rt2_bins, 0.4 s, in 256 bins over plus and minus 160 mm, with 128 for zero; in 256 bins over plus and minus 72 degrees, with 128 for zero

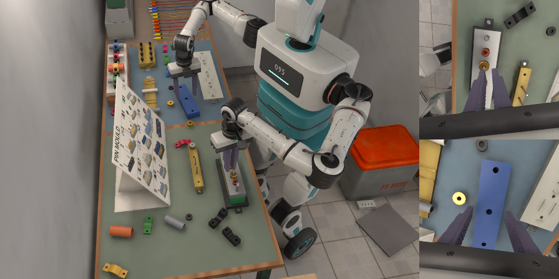R 296 -382 54, 0 0 -100, -97 24 0, 66. L 415 93 119, 0 0 -100, 98 -18 0, 13. Base. Camera 933 717 1110, -39 -56 -73, -82 57 0

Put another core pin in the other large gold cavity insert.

0 128 128 128 128 128 128 124 165 76 116 128 129 128 224 128 128 128
